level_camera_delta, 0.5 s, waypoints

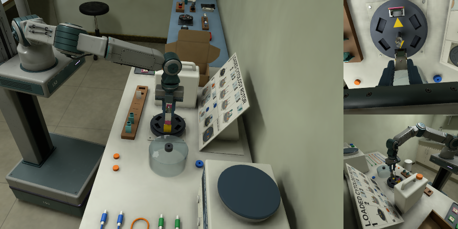R 27 721 859, 0 100 -6, 100 -1 -5, 24. Base. Camera 857, 4 65 76, 100 -6 0

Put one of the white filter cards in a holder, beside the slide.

R501503501500500500498 B500500500
